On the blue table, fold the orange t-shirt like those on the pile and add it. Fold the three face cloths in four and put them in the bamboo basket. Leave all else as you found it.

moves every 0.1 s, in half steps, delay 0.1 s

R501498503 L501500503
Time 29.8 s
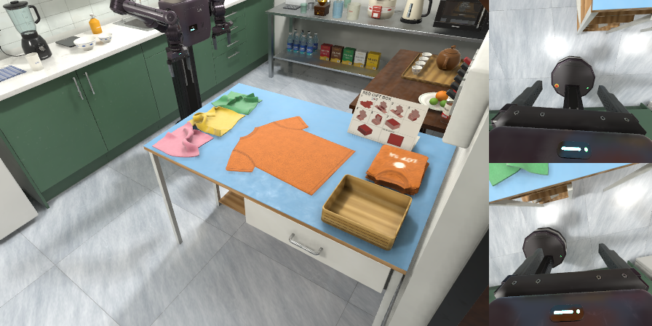C539 R395693692500600500432500427110e326601713 L450689778500600500432500427110e471576840

R501494503 L501496503
R498484503e503484499 L500484504e499486497
R498468503e503468499 L498468503e500468496
R500456504e504458498 L498456503e501458498
R501448503e502454501 L501450503e501458503
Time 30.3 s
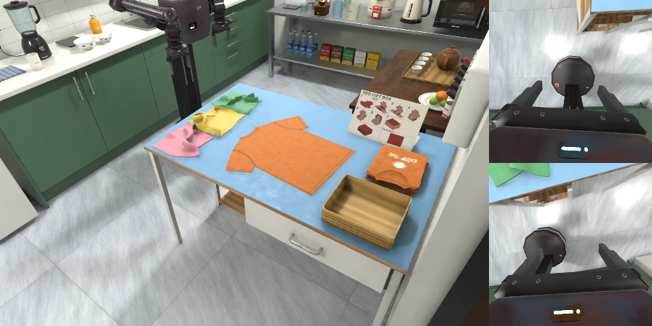C539 R395686692500600500432500427110e326595714 L450683778500600500432500427110e471570841

R501448503e503456502 L501450503e500458504
R499454502e503458499 L501456503e500460500
R498460503e504460498 L501460503e500460496
R499458502e504458498 L499458502e500460496
R501460503e504458498 L499460502e500460496
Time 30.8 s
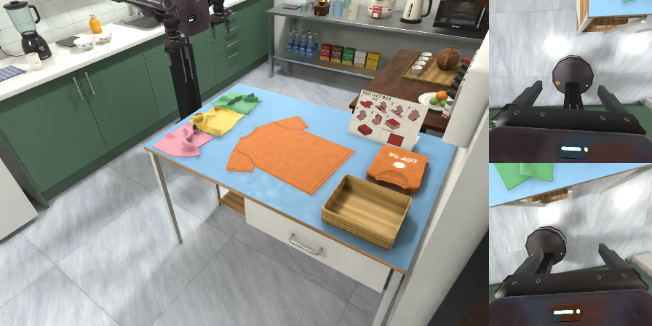C539 R395674692500600500432500427110e326584714 L450670778500600500432500427110e471559842

R500460504e504460498 L500462504e500460496
R500458504e503458499 L500458504e501460498
R500458504e503458499 L501458503e501460498
R498466503e505460496 L501466503e501462491
R499480502e506470494 L501480503e502470485
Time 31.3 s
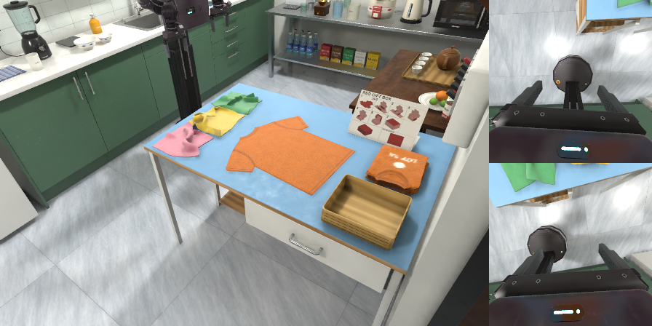C539 R395663692500600500432500427110e326573714 L450660778500600500432500427110e471548841

hold
hold
hold
R500494504
hold
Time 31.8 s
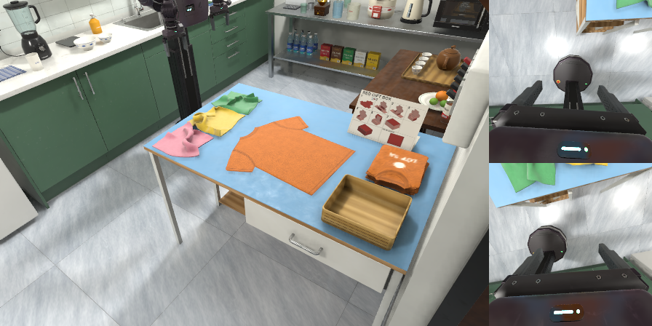C539 R395663692500600500432500427110e326571713 L450659778500600500432500427110e471546840

B500499500
B500493500
L499500502 B500485500
B500477500
B500470500
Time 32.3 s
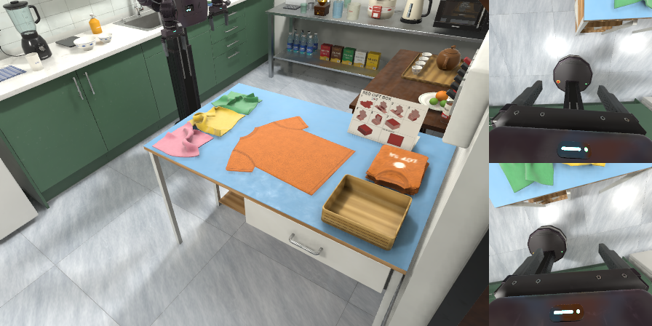C539 R392662689500600500432500427110e322571709 L447659774500600500432500427110e467546836

B500463500
B500458500
B500453500
B500448500
B500445500
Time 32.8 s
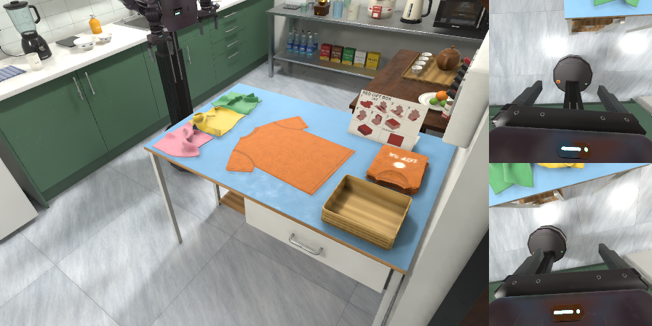C539 R375663671500600500432500427110e306571692 L430659756500600500432500427110e451546818

B500444500
B500442500
B500442500
B500444500
B500447500
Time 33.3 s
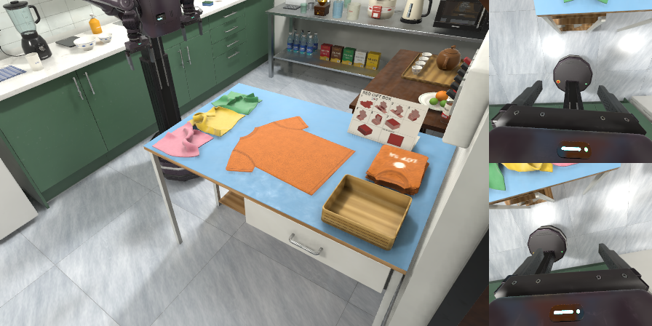C539 R353663647500600500432500427110e284571669 L408659733500600500432500427110e429546795

B500451501
B500455501
B500461500
B500467500
B500474500
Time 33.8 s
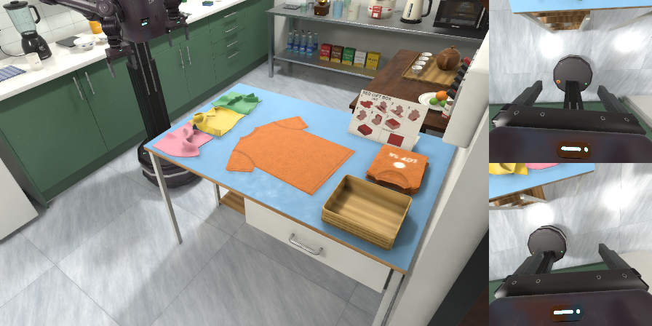C539 R337663630500600500432500427110e269571651 L392659716500600500432500427110e414546779

B500482500
B500490500
hold
B500498501
B500496503
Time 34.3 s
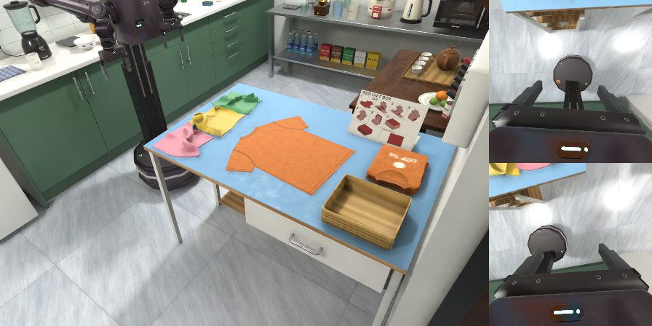C539 R333663626500600500432500427110e265571647 L389659712500600500432500427110e410546775

B500493505
B500490507
B500487508
B500484510
B500482512
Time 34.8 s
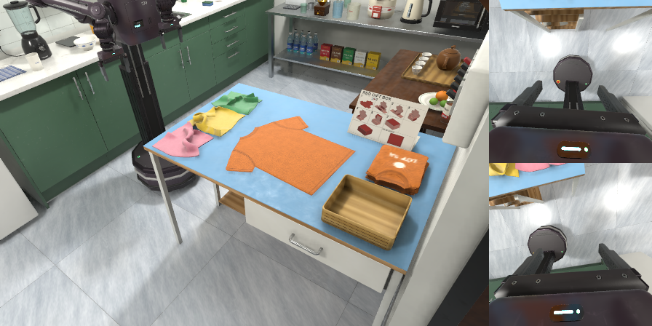C539 R333663623500600500434500425110e264571643 L386659710500600500434500425110e406546773

B501480514
B501478515
B500476516
B500473518
B501470520
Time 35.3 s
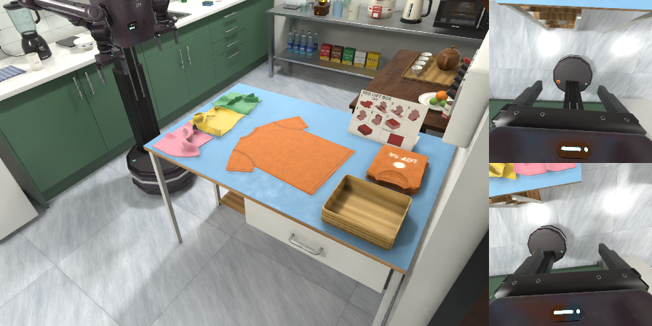C539 R333663613500600500439500421110e262571628 L380659704500600500439500421110e395546768

B501468522
B500466523
B500464524
B501461526
B502459527
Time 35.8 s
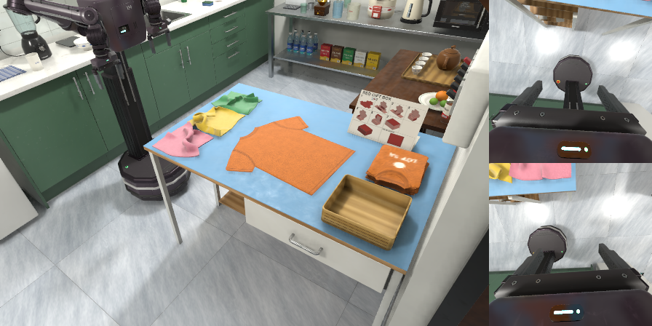C539 R333663600500600500446500416110e262571609 L372659694500600500446500416110e381546759

B501457529
B501456530
B501454531
B502453532
B502451533
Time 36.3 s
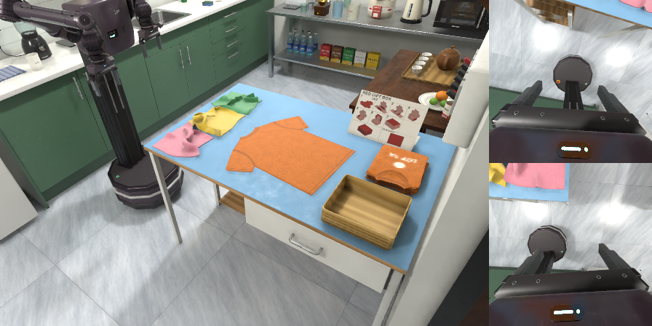C539 R335663583500600500456500410110e263571583 L362659681500600500456500410110e365546747

B502449534
B501447535
B501446537
B502444538
B502443538
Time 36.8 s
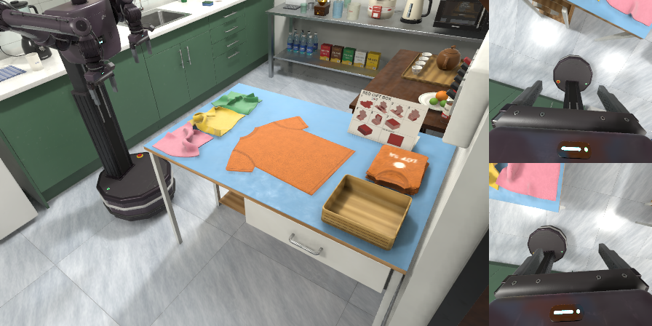C539 R340663563500600500469500405110e269571553 L353659664500600500469500405110e346546730

B502442539
B502441540
B503440540
B503439541
B502439542
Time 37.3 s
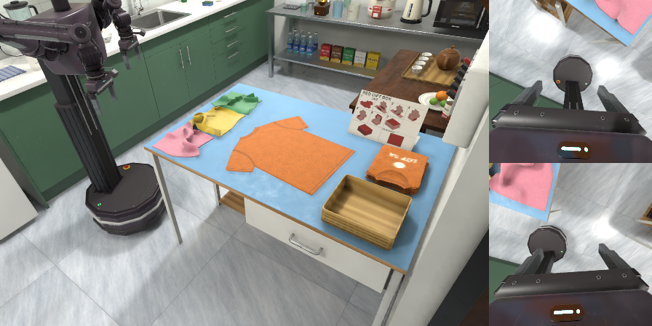C539 R349663542500600500484500401110e280571522 L347659644500600500484500401110e330546708

B502438542
B502438542
R498498503 B503437542
B503437542
B503436543
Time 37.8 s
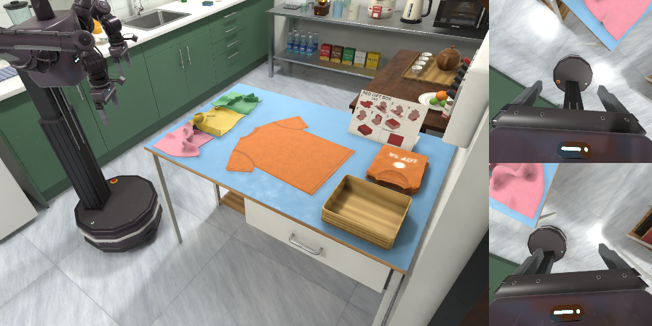C539 R361663522500600500500500400110e297571490 L343659622500600500500500400110e316546682

B502436543
B502436543
B502437543
B503437543
B503437542
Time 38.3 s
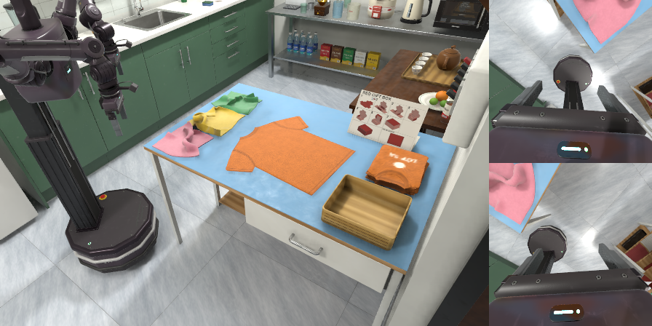C539 R377663503500600500517500401110e319571462 L342659599500600500517500401110e306546654

B502437542
B502438542
B503439542
B503439541
B502440540
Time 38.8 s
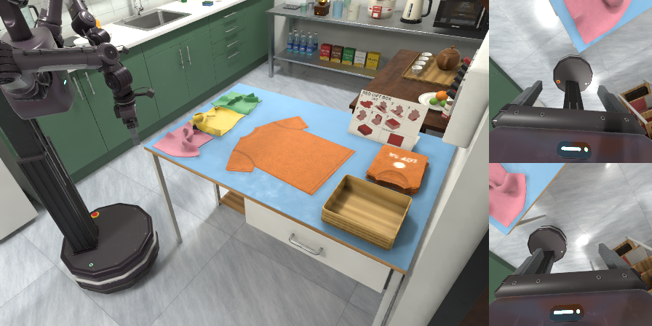C539 R394663490500600500531500405110e339571442 L345659579500600500531500405110e301546631

B502441540
B502442539
B502444538
B502445537
B502446537
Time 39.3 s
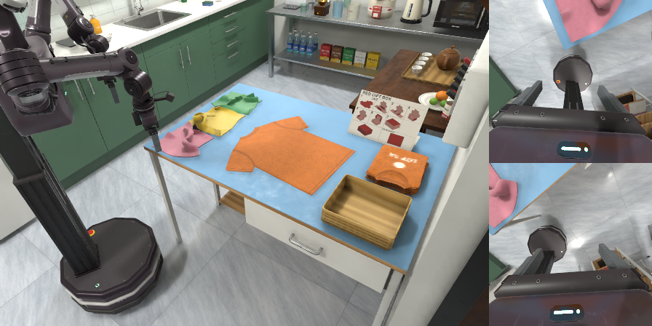C539 R413663478500600500545500411110e366571423 L351659560500600500545500411110e300546604

B501447536
B501449534
B502450533
B502452532
B501454531
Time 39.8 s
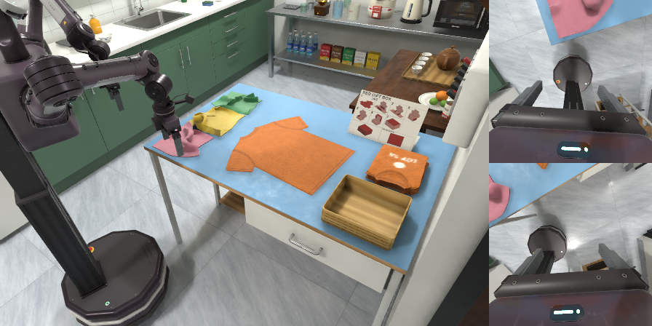C539 R431663470500600500556500417110e393571409 L359659543500600500556500417110e302546580

B501456530
B501458529
B501460527
B501462525
B501464524
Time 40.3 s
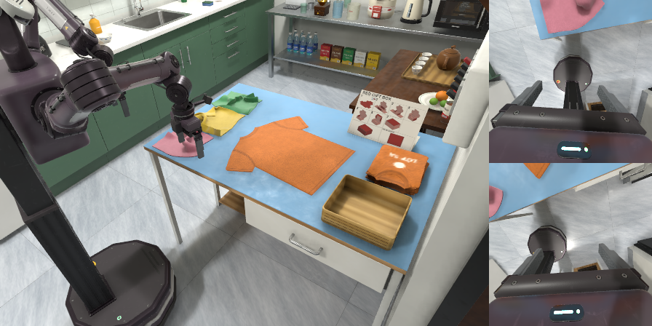C539 R446663466500600500565500424110e416571401 L367659530500600500565500424110e307546560

B501466523
B500468522
B500470520
B501473518
B501475517
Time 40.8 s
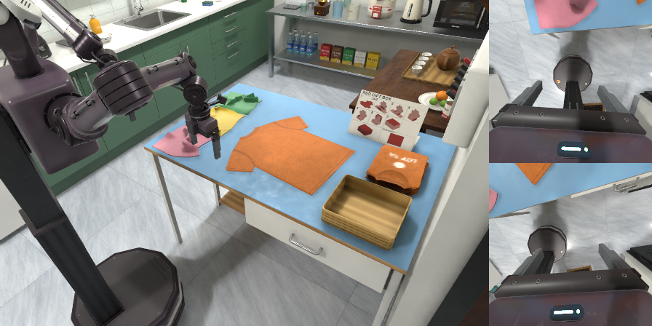C539 R460663463500600500572500430110e437571395 L375659520500600500572500430110e313546543

B500478515
B500481513
B500483512
B500485510
B500488508
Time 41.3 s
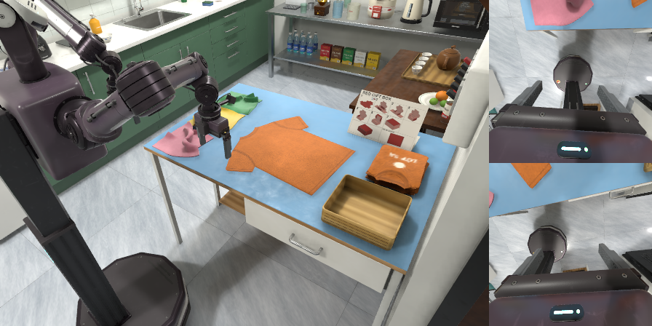C539 R466663463500600500575500434110e446571394 L379659516500600500575500434110e315546536

B500490506
B500493505
B500496503
hold
hold
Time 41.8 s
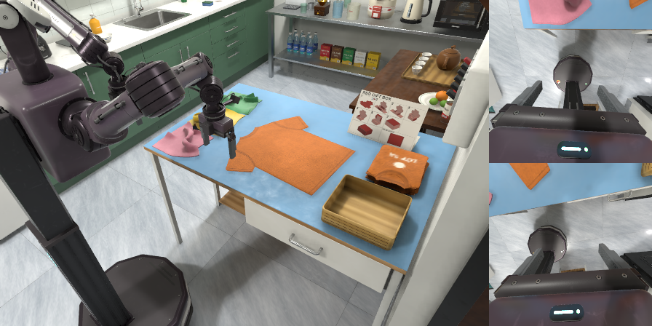C539 R469663462500600500576500435110e451571393 L381659513500600500576500435110e317546532

hold
hold
hold
hold
R496490500e502490504 L497492501e502492501
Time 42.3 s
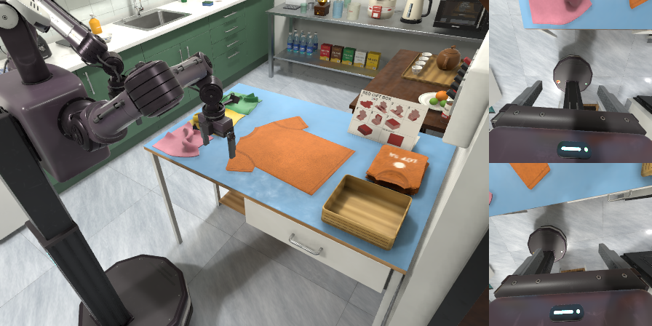C539 R469663462500600500576500435110e451571393 L381659514500600500576500435110e317546532

R496476500e502476504 L496476500e502478501
R496460500e501462506 L496462500e502464501
R496450500e500454504 L496452500e498458499
R498446499e498454503 L496446500e497458498
R498454499e501456503 L498452499e500458500
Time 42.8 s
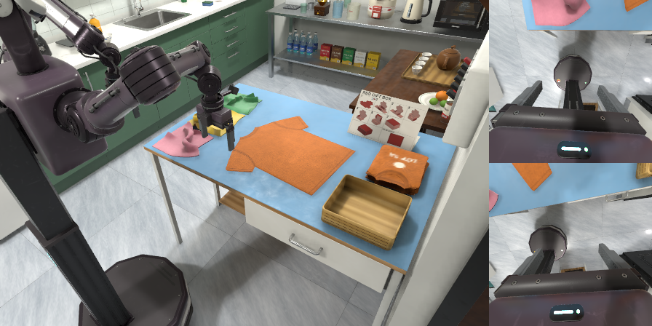C539 R469653462500600500576500435110e450564393 L381650514500600500576500435110e317539532

R497456498e502458504 L498458499e503460499
R497460498e502458504 L497462501e504460500
R497458501e501458506 L497460501e503460502
R496464500e503460507 L496464500e508462503
R496478500e506468506 L496476500e512468503
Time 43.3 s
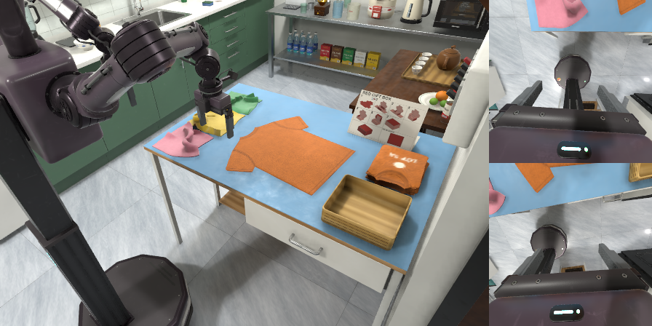C539 R469642462500600500576500435110e450552393 L381638514500600500576500435110e316527532

L496492500
hold
hold
hold
hold
hold
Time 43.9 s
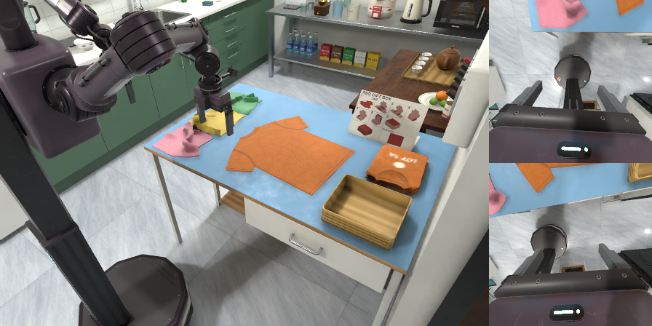C539 R469640462500600500576500435110e451549393 L381636514500600500576500435110e317523532

R496500502502498501500
R495508509506494501500
R493518515510488504500
R492526521514484504500
R490534527520480503500
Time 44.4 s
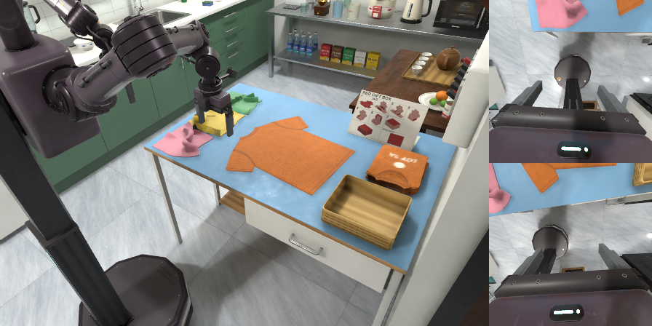C539 R468643465497600505580505440110e452552391 L381636514500600500576500435110e317523532

R485540535524476503500
R483542543528474503500
R478546550531474503500
R475544555536474499500
R472544560540474496500e512582472
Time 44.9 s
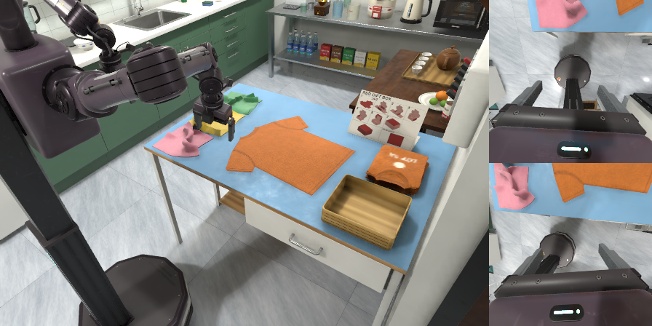C539 R465656477491595529591520464110e457567386 L381636514500600500576500435110e317523532

R471540567545478495500e507590474
R470536568546482493500e501592475
R471528567547486489500e494596475
R472522565547494484500e484600473
R476516562545502481500
